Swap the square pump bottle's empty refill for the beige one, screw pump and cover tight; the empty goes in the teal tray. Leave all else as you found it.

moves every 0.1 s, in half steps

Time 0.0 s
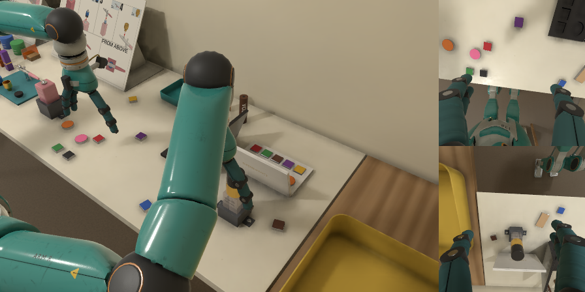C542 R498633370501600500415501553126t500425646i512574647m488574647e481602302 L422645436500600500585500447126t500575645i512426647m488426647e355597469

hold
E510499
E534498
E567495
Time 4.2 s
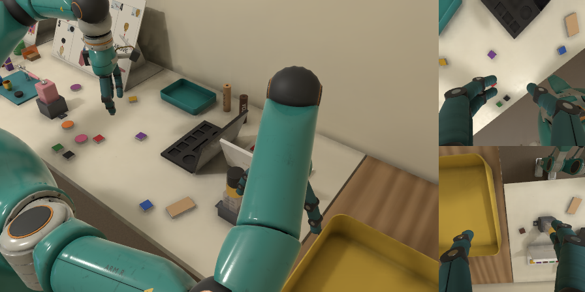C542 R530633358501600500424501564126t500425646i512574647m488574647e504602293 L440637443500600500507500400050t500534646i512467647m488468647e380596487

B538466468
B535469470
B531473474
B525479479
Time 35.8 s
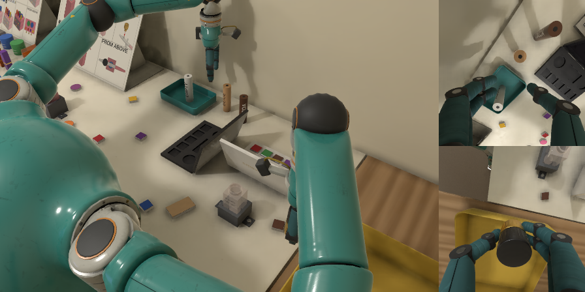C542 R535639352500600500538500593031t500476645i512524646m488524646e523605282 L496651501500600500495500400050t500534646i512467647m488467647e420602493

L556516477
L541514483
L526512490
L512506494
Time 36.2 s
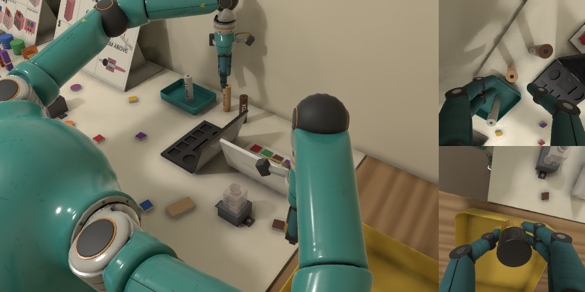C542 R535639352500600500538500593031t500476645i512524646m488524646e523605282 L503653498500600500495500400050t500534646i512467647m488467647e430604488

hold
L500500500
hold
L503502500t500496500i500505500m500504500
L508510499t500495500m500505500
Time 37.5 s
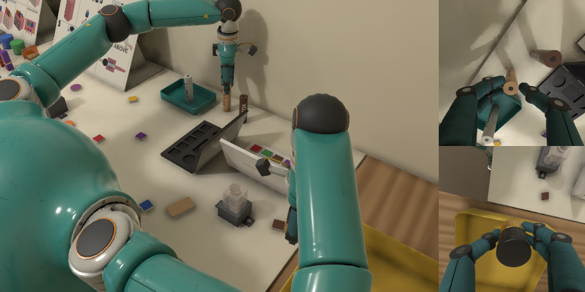C542 R535639352500600500538500593031t500476645i512523646m488524646e523605282 L506660497500600500495500400022t500519646i512482647m488479647e431608488

Lt500494500i500506500m500505500
Lt500500499i500501499m500505500
Lt500498499i500503499m500501500
Lt500492497i500507497m500504498
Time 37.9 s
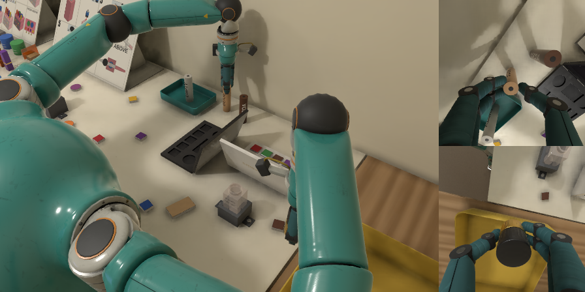C542 R535639352500600500538500593031t500476645i512523646m488524646e523605282 L506660497500600500495500400019t500519646i512483647m488483647e431608488

Lt500487496i500510497m500506498
L500498500i500509497m500506498
L500488500t500490496m500507498
L500472500
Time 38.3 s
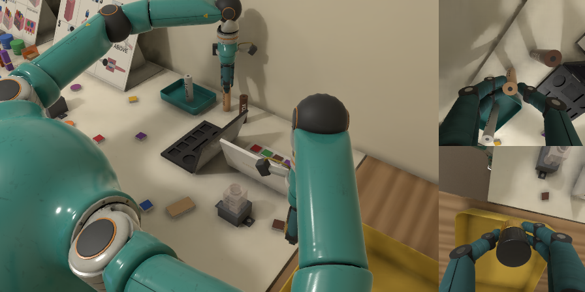C542 R535639352500600500538500593031t500476645i512523646m488524646e523605282 L506660497500600500495500400016t500516646i512484647m488483647e431607488

L501450498
L501432496
L500414487
L501404476
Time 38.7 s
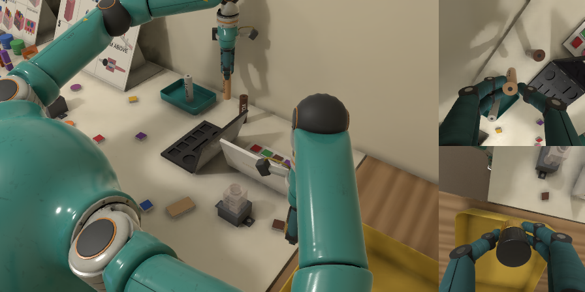C542 R535639353500600500538500593031t500476645i512523646m488524646e523605282 L506646496500600501496501400016t500516645i512484647m488483647e433601485

L502402461
L502410448499500502500
L502432428
L503456411500500500500
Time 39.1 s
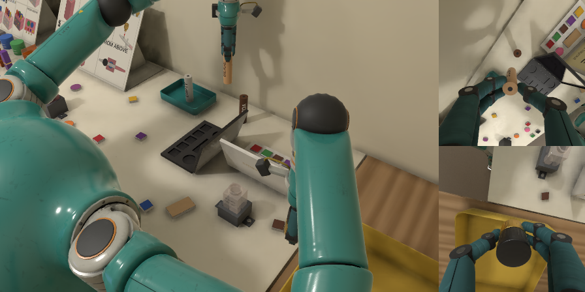C542 R535639352500600500538500593031t500476645i512523646m488524646e523605282 L506627485500600500496500400016t500516645i512484647m488483647e435592479

L503480401
L503492394e505480484
L503500394
L503500394m500507497
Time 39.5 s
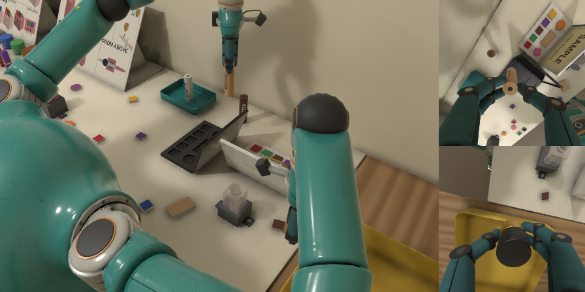C542 R535639352500600500538500593031t500476645i512523646m488524646e523605282 L507624462500600501496501400016t500516645i512484647m488483647e436588476

L503500394
L505498392
L505498392
L505500395
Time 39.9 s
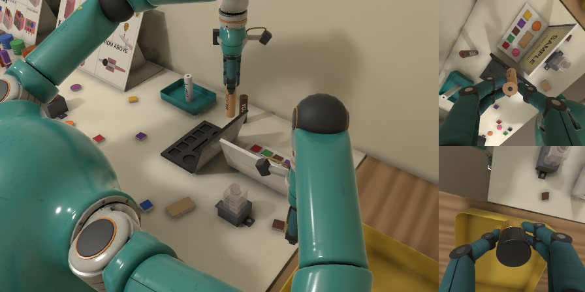C542 R535639352500600500538500593031t500476645i512523646m488524646e523605282 L508624439500600500496500400016t500516645i512484647m488483646e441585468

L503500394
L505498392e527484445
L503500394e526484440
L502502396
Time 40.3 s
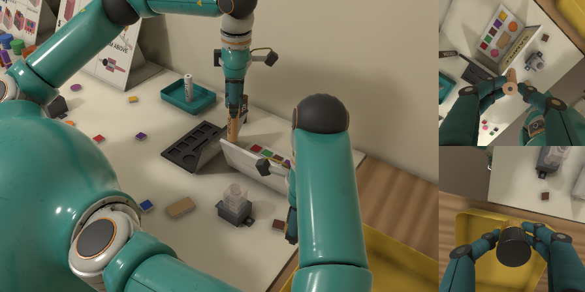C542 R535639352500600500538500593031t500476645i512523646m488524646e523605282 L508624416500600500496500400016t500516645i512484647m488483646e447582457

L504514397
L505524402
L502538426
L503544454
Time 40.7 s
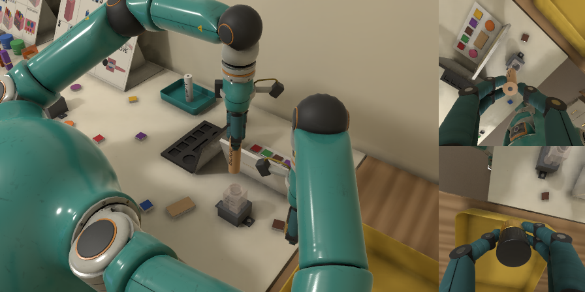C542 R535639352500600500538500593031t500476645i512523646m488524646e523605282 L509629396500600500496500400016t500516645i512484647m488483646e453583445

L502538478
L501524493
L500510500
L499504502
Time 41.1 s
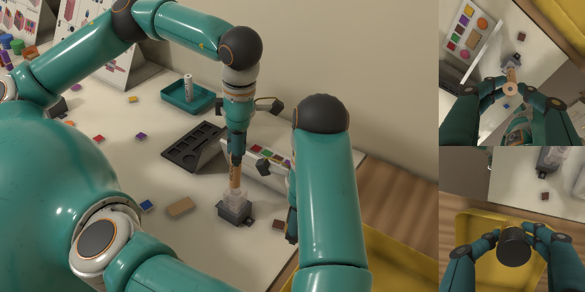C542 R535639353500600500538500593031t500476645i512523646m488524646e523605282 L509635393500600500496500400016t500516645i512484647m488483646e455586444

hold
hold
L502502501
L504508501501500498500
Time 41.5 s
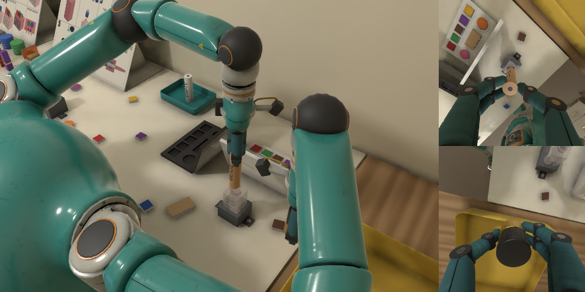C542 R535639352500600500538500593031t500476645i512523646m488524646e523605282 L509636394500600500496500400016t500516645i512484647m488483646e455586445

L504512501
L502514501
L499514502
L500516500
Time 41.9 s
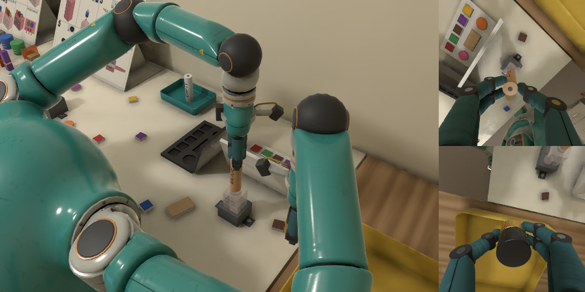C542 R535639352500600500538500593031t500476645i512523646m488524646e523605282 L510639394500600500496500400016t500516645i512484647m488483646e455587445

L500520500
L500526500
L500534500
L498542499
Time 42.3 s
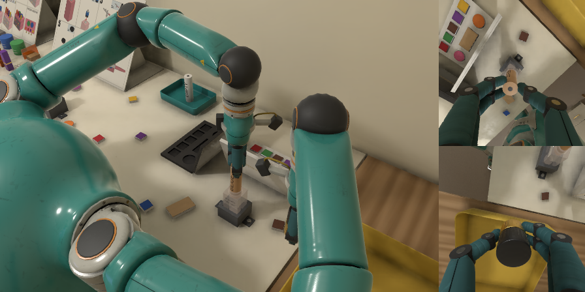C542 R535639352500600500538500593031t500476645i512523646m488524646e523605282 L510644394500600500496501400016t500516645i512484647m488483646e456590447

L498546499
L500546500
L500542500
L500532500e502508504
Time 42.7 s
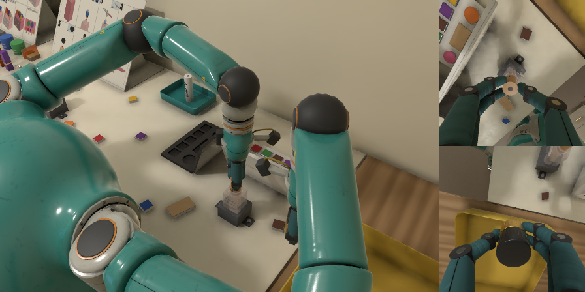C542 R535639352500600500538500593031t500476645i512523646m488524646e523605282 L509655394500600500496500400016t500516645i512484647m488483646e458594448

L498524499
L498516499
hold
hold
Lt500492497i500507497m500506498
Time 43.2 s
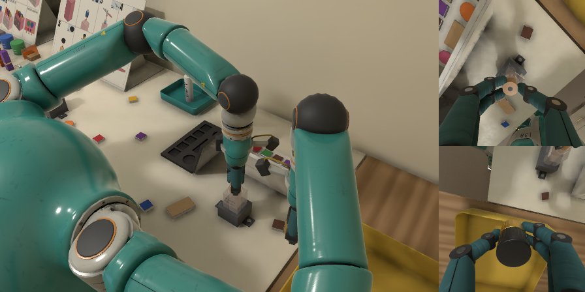C542 R535639353500600500538500593031t500476645i512523646m488524646e523605282 L509658394500600501496501400016t500516645i512484647m488483646e458595448

L500500500t500497499i500503499m500502499
Lt500501500i500499500m500499500
L500496500t500502500i500498500m500498500
L500486500t500503500i500496500m500497500
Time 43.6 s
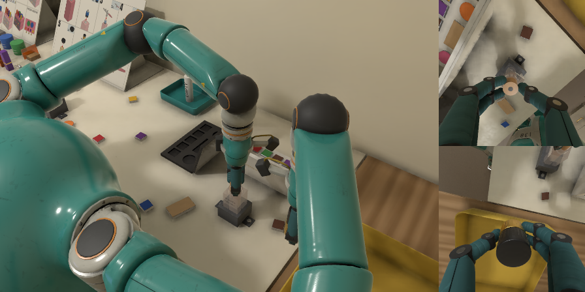C542 R535639352500600500538500593031t500476645i512523646m488524646e523605282 L509657393500600501496501400019t500518646i512482647m488481646e458595448

L500470500t500504500i500496500m500496500
L496450505t500512500i500488500m500488500
R498500503500498500500 L486436512t500514500i500486500m500487500
R487500520500490500500 L460444529i500489500m500490500
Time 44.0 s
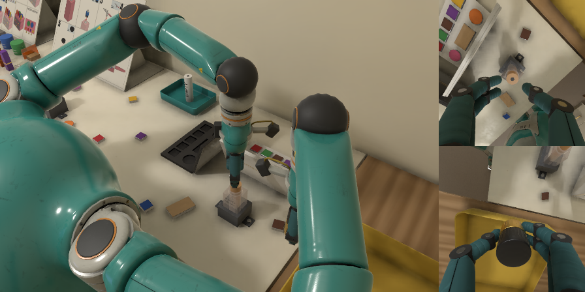C542 R535639353500600500537500593031t500476645i512523646m488524646e523605283 L508648395501600500496500400039t500529646i512473647m488472647e456590449

R475500539500480500500 L431460550
R462498562500476500500 L417474565e436470582
R455498579500476500500 L413482567500500500500e432478581
R448500586500476500500 L411486566e429486579
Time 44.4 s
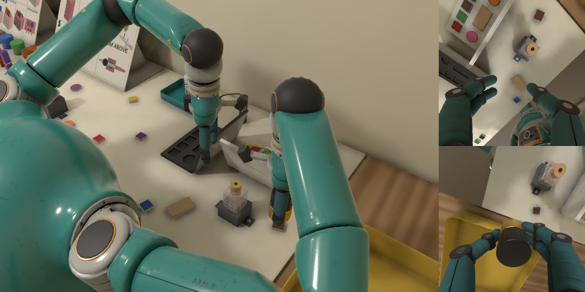C542 R528639365500600500522500598031t500476645i512523646m488524646e529602293 L491641407501600500496500400050t500534646i512467647m488467646e443584465

R446500590500476500500 L411488566e425492574
R445504591500476500500 L415488564502500501500e424494565
R447512588500476500500 L425488558e429498556
R455524574502476501500 L440490545e440500542
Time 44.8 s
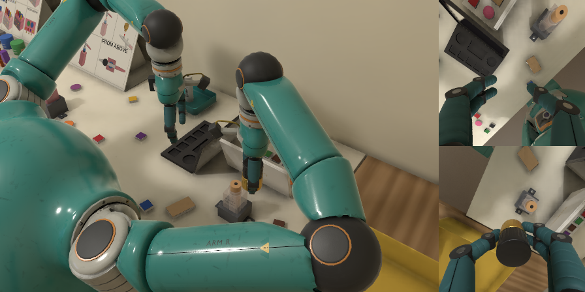C542 R516641385501600499504501600031t500476645i512523646m488524646e535597314 L473638420501600500496500400050t500534646i512467647m488467646e427583480

R466534557502476501500 L456494531e455502529
R478530538502478501500 L477496517e476500514
R486520525502478501500
R493512512500486500500
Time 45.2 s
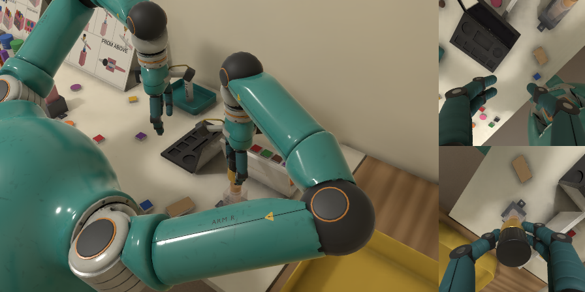C542 R510646394500600500489500599031t500476645i512523646m488524646e537597325 L467637425501600500496500400050t500534646i512467647m488467646e421583484

L501502498
hold
hold
R500510500
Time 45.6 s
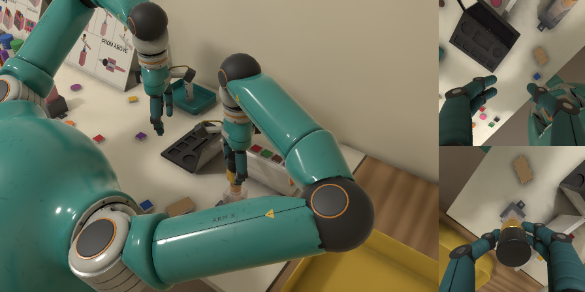C542 R510647395500600500484500599031t500476645i512523646m488524646e537597326 L467637424501600500496500400050t500534646i512467647m488467646e421583483

R500522500
R500532500e506514499
R500532500e506516499
R500530500
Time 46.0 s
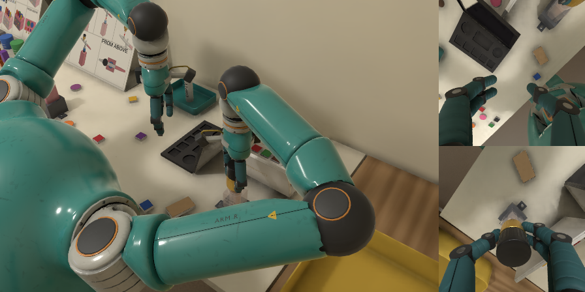C542 R510653395500600500484500599031t500476645i512523646m488524646e538600326 L467637424501600500496500400050t500534646i512467647m488467646e421583483

R500526500
R500520500
R500516500
R500508500
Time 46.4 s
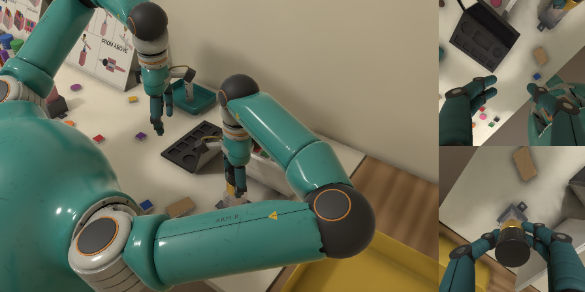C542 R510657395500600500484500599031t500475645i512523646m488523646e538601326 L467637424501600500496500400050t500534646i512467647m488467646e421583483

hold
hold
R500506500500544500500
R500506500500588500500e498496499
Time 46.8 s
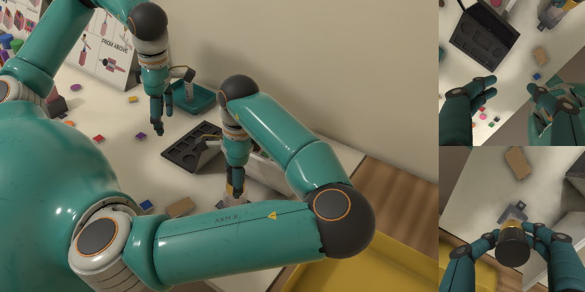C542 R510658395500600500506500600031t500475645i512523646m488523646e538600325 L467637424501600500496500400050t500534646i512467647m488467646e421583483

R500506500500606500500
R500506500500608500500e499498502
R500506500497610500500
R502506501497610500500
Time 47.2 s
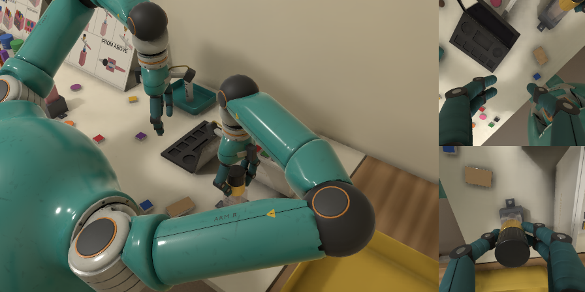C542 R510658395500600500575500566031t500475645i512523646m488523646e537599325 L467637424501600500496500400050t500534646i512467647m488467646e421583483

R502506501500610500500e498498503
R500506500500610500500
R500506500500610500500
R500506500498610499500
